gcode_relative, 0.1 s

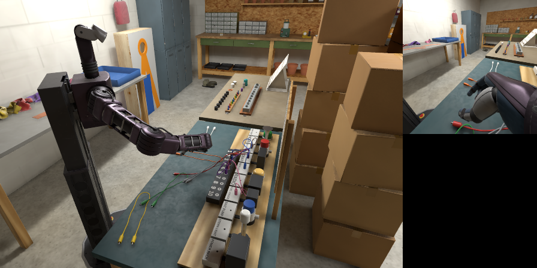R 392 -207 159, -56 32 -76, 50 87 0, 18, tips 12 18 105, 13 61 106, 5 36 62, -9 34 56, -18 33 50. Base. Camera 136 -1191 838, 29 82 -50, 94 -35 -2

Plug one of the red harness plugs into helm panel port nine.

G91 G1 X-0.9 Y0.5 Z-18.8 A0.0 B0.0 C0.0 S17.6
